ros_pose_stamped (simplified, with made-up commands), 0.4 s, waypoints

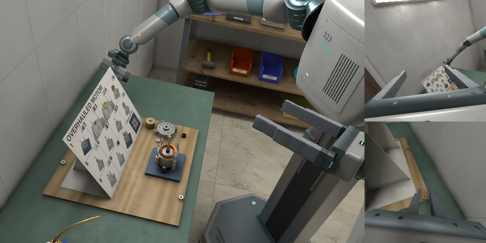R 692 -522 884, 56 34 -75, 52 -85 0, 25. L 460 187 1391, 48 -87 -7, -85 -45 -27, 128. Base. Camera 840 540 1783, -34 -65 -68, -93 35 13
right_pose: {position: {x: 0.6916, y: -0.5219, z: 0.8842}, orientation: {x: -0.902, y: -0.254, z: -0.337, w: 0.094}}
right_gripper: {position: 0.0252}
left_pose: {position: {x: 0.4601, y: 0.1874, z: 1.3912}, orientation: {x: 0.575, y: -0.454, z: 0.628, w: 0.264}}
left_gripper: {position: 0.1280}
base: {forward: 0.0000, left: 0.0000, turn_left: 0.000}

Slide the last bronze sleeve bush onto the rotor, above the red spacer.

right_pose: {position: {x: 0.6929, y: -0.5209, z: 0.8521}, orientation: {x: -0.902, y: -0.254, z: -0.337, w: 0.094}}
left_pose: {position: {x: 0.4602, y: 0.1874, z: 1.3912}, orientation: {x: 0.574, y: -0.454, z: 0.628, w: 0.264}}
base: {forward: -0.0001, left: 0.0001, turn_left: 0.000}
